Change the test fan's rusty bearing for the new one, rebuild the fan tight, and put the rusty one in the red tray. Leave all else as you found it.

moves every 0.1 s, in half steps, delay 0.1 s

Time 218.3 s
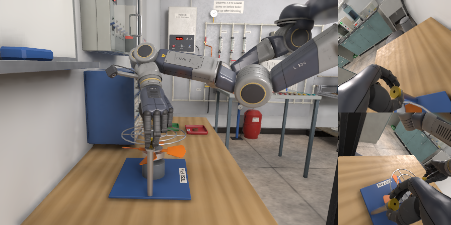C512 R489550453500600500553500415021t515529624i523565625m506567625r490541565l479539559e545511469 L488550393500600500472500596023t515472624i524435625m506432625r490460566l479461559e556514405

R504498498500516500500t502524491i498488496m499488495r500500497l501501497 L503498500500516500500t501488497i499506498m500509498r500500497l500500497
R503498497500556500500t502524491i498487496m500487495r500500497e528544482 L503500500500556500500t501486496i499507498m499509497
R501498496501590501500t502524491l500500498 L503498500501590501500t501484495i499508498m499510497r500500497l501500498
R501498496501608501500r500500497l500500498 L503498500501608501500t501483494i499509497m499510496r500500497l501499498
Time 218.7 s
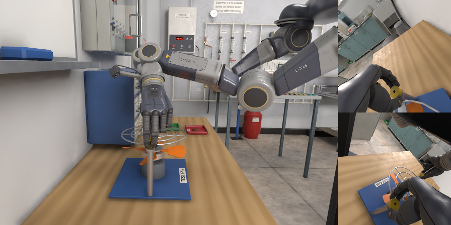C512 R489550453500600500528500404019t515531624i523564625m506566625r490541561l479540555e552520466 L488550393500600500500500600020t516470624i523436625m506434625r490460563l479461557e563524403

R501498496500616500500t502523492i498489497m500488496l500500498 L501500501499616501500t501480493i499510497m500511496l501499498
R500498497500618500500t501521493i499490497m500489496r500501497l500501498 L503498500499618501500t500478492i499511496m500513495r500500497l500500498
R500500497500620500500t501519494i499491498m500491497r500501497l500501498e575554453 L503498500500618500500t500477491i499511496l500500498
R499500499500620500500t501516495i499492498m499492497 L503498500500618500500t500475491i498513496m500514494r500500497l500500498
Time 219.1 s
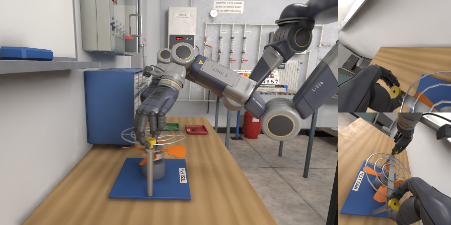C512 R489550452500600500445500416019t515530624i524563625m507566625r490541558l478541553e568534457 L488550393500600501576500565019t516470623i524437624m506435625r490460560l479460554e576539393

R499500499500618500500t501514496i499494498m499493498r500501498l500501499 L503498500499620501500l500499498
R499500499501618499500t501512496i499496498m499494498l500501499 L503498500499620501500
R499500501501620499500t501510498i499497499m500495499r500501499 L503498500500618500500t501476492i498511497m499514495r499499499l500499499
R499500501500620500500m500495498r500501499 L501498499500618500500t501478492i499510497m499513495l500499499
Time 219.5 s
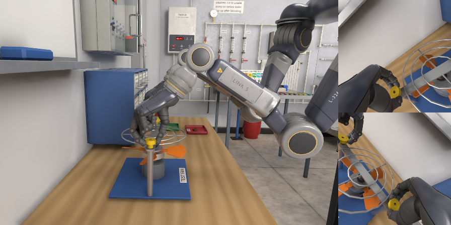C512 R489550451501600500401501490020t515530624i524563625m506566625r490542556l478542551e580540449 L489550393500600499598500482019t516470624i523437625m506435625r490460558l479459552e576542384

R499500501501620501500t501514496i499494499m500493498r500501500 L501498499500620500500t500479493i499509497m500512496r500499499e440470473
R500500503501620499500t502515495m500493497 L501498499500620500500t499482494i499507498m500510496r500499499
R499500504501620499500t502513496 L501498499501620499500t499484495i499506498m500509497
R500500506501620499500t502511497i499495499m499494498 L501498499501620499500t499485495i499505498m500508497r500498499
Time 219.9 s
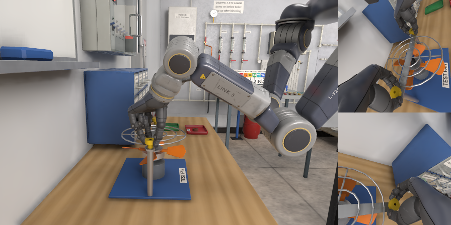C512 R489550451501600499429501571020t514530624i524563625m507566625r490543556l478542551e576532439 L489550393499600499549500413019t516471624i524438625m506436625r490459557l478458551e562534377

R500500506501618501500 L500498500501618499500t498486496m500507497
R502500504501614501500t502513496i498495498 L500498500499616499500t498487496i499505499
R503498506500608500500t501511497i499496498 L501498499499608499500t498486496i499505499
R503498506500570500500t500504499i500498499m500498499 L503498500499570499500t499494498i500502499m500503499
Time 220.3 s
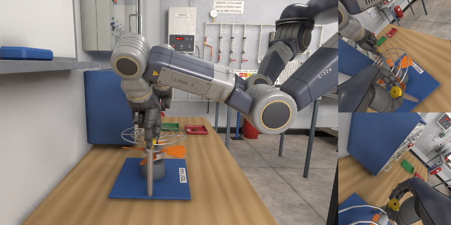C512 R488550452500600500508500600020t515530624i524564625m506566625r490543556l478542551e560514435 L488550393499600500465499406020t517471624i524437625m506435625r490457556l478458551e547516371

R503498503500520500500t500499500i501500500m500501500 L503498500500522500500t500501500i500500499m500500501
R504498501499466499500t500499500i500502501m500502500e527524489 L504498501500466500500t499503500i500499500m500499500
R504500498499420499500t500498500i500504501m500504500 L504498501499420499500t499504500i500498500m500497500
R504500498500394500500t500497500i500505500m500505500 L506498503500394497500t499504500i500497500m500496499e560580524
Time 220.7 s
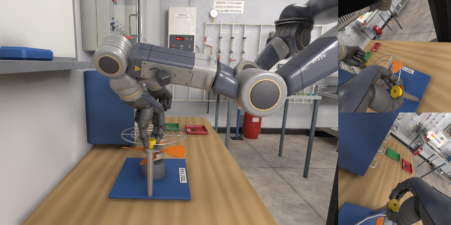C512 R488550452501600499510501599024t516527625i524565626m506568625r490543556l478542551e564518434 L488550393499600500464500407024t517473624i524435625m507433626r490457556l478458551e550521372

R504500501499382501500t499496500i500506500m500503500r500498503l500499503 L506498503501384499500i500497500
R504500501499380501500r500497504 L503498503500382500500m500497500r500501501l500501501
R503500500500380503500t500498500i499502500r500498506l501498506 L502498504499382499500t499501500i499498500r500501502l501503503
R503498500501382501500l500499503 L502498504500382500500i499498500m500499500r500502506l500502505
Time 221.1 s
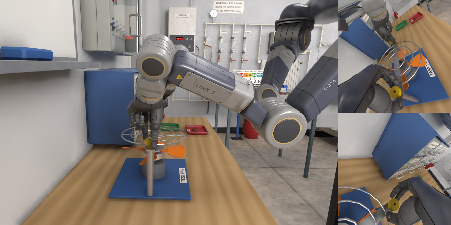C512 R489550452501600499431501572033t515523625i524571626m506571625r490540559l478541554e579535440 L489550393500600500547500412031t516476624i524432625m507429625r490458556l478459551e566536378

R504498501500382500500l500500503 L500498503500382500500r500501504
R503500503499382501500r500500502l500500502 L500498503500382500500r500501507l500500502
R503500503499380501500r500500502 L500498503500382500500l501500502e535510541
R503500503499380501500r500500502 L500498503500382500500r500501503
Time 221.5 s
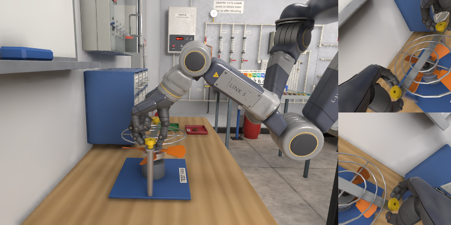C512 R489550452500600500400501492033t515523625i523571626m506571625r490540563l478540558e579539450 L489550393500600500598500481032t515477624i523430625m507429625r490460564l478461556e578542386

R501498501497380500500r500500502l501500501 L500498503500380500500r500500501l500500502
R501498501499380499500e422458536 L499498501499380499500l500500502
R501498501499380499500 L499498501499382499500
R501498501499380499500l500499501 L500498500499380499500
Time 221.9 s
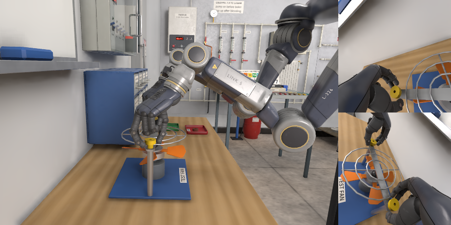C512 R489550452500600501444501417033t515523625i523571626m506571625r490540566l479540559e564532458 L488550393500600501577500564032t515477624i523430625m507429625r490460566l479461558e574537396

R502498504499382501500t500501500i500498500 L500498500499380499500t500501500i500499500m500501500l500500501
R502496504499386501500t500506500i500494500m500495500 L503496500499386499500t500497500i500503500m500505500
R503496503500394500500 L504496498500392500500
R503498503500418500500t500505500i500495500m500495500 L503496497500418500500m500505500
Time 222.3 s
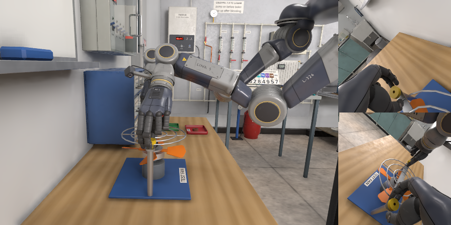C512 R489550452500600500527500404027t515526625i524567626m506569625r490540566l479539560e548516468 L488550393500600500501500600029t516476624i523431625m507432625r490460566l478461560e560520405

Rt500501500i500498500m501500500 L501496499500462500500t499497501i500503501m500499500
R504498498500514500500t501509497i499494498m500496498r500500499l500500499 L503498500500512500500i500503501m500499500
R504498498500562500500t502520493i499489496m500491496r500500497l501500497e531550479 L504498501500562500500t500497500i500504500
R504498498500594500500t503526490i498486495m499487495 L504498501500594500500t501493498i500504498m500506498
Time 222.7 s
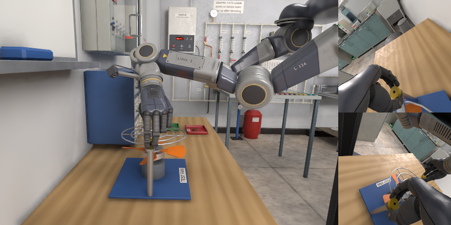C512 R489550452500600500541500409021t515530624i524565625m506567625r490540565l479539559e549517467 L488550393500600500486500599025t515473625i523434626m507432626r490460566l478461560e561520404

R503498497500610500500r500500497l501501497 L504498501500610500500t501483495i499509497m499512497r500500498l501500498
R501498496500616500500t503525491i498486496m499487495r500500497l501500497 L503498500500616500500t502474490i498514495m499516494r500500497
R501498496500618500500r500500497l500500498 L503498500500618500500t502473490i498514496l501500497
R500498497500618500500i498487496r500500497l500500498e576552454 L503498500500618500500r500500497
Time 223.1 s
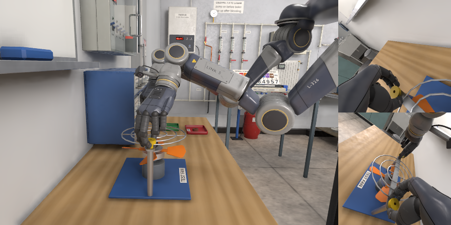C512 R489550452501600500460500408019t515531624i524563625m506566624r490540561l479539555e564532459 L488550394500600500563500578020t516470624i524436625m506434625r490460563l479461558e574537396

R500498497500618500500t503524491i498489496m500489496r500500497l500500498 L503498500500620500500t501474490r500500497l501500497
R500498497501620499500t503521493i498490497m500490497l500501498 L504498498499620501500t501475491
R499498499501620499500t502519494i498491497m500491497r499501498l500501498 L504498498500618503500t500477492i498511497m500512496r500500497l500500498
R500498500501618501500t502518494i498492497m500492497e536504459 L501498499500618500500t500479493i498510497l500500498
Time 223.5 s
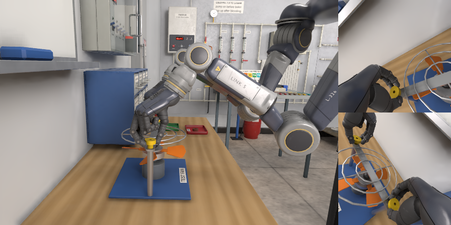C512 R489550452501600500404501473019t515530624i524563625m506566625r491540558l479540553e578539450 L489550394500600499600500500020t516470624i524437625m506434625r491460560l480461555e578542386

R499500501501618501500t502517495l500501499 L501498499500618500500t500481493i498509497m500510496r499499497l500500498
R499500501500620500500t502515495i499493497m500493497r500501499 L501498499501620499500t499483494i499508497m500509496l500499498
R500498503501620499500t502517495i499492498l500501499 L501498499501620499500t499484495i499507498m500508497
R500498503501620499500t502519494i499491498m500491497r500502499 L501498499500620500500t499485495i499506498m500507497r500499499l500499499
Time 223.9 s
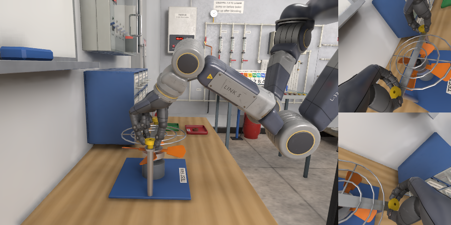C512 R489550451500600499418501557020t515530624i524563625m506566625r490541557l478541551e578535440 L489550393500600499563500422021t516472624i524437625m506435625r490459557l479460552e566536378

R499498504501620499500t503523492i498489497m500489496 L501498499500620500500t499480494i499508498m500508497l500499499e417426471
R500498506501620499500 L501498499500618497500t499479494m500509497r500499499
R500498506501614501500t503521492 L500496500500614497500t499476492i498511497m500510496r500499499l500499499
R502498504501602501500t503520494i498490497m499490497 L501496501500604500500r500498499
